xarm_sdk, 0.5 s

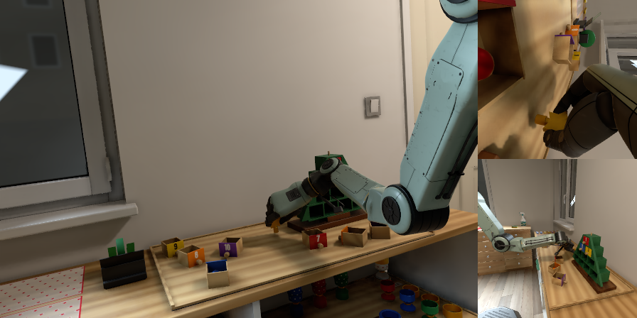R 442 -573 57, 42 -63 -66, 84 54 2, 13, tips 20 35 148, 20 80 150, 8 54 78, -13 51 69. Base. Camera 372 508 391, 16 -98 -10, -98 -15 -10
arm.set_servo_cartesian([441.5, -573.5, 56.7, 178.5, 48.9, 121.6])
arm.set_gripper_position(96)
arm.move_thumb(19.9, 34.9, 148.4)
arm.move_index(20.2, 80.4, 149.6)
arm.move_middle(8.5, 53.6, 78.2)
arm.move_ring(-13.3, 50.9, 69.1)
base.move(0.0, 0.0, 0.0)

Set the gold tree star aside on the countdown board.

arm.set_servo_cartesian([440.7, -573.1, 46.0, 176.9, 53.8, 120.8])
arm.set_gripper_position(0)
arm.move_thumb(20.5, 39.9, 147.3)
arm.move_index(20.8, 75.2, 148.5)
arm.move_middle(8.5, 53.7, 77.5)
arm.move_ring(-13.3, 50.8, 69.2)
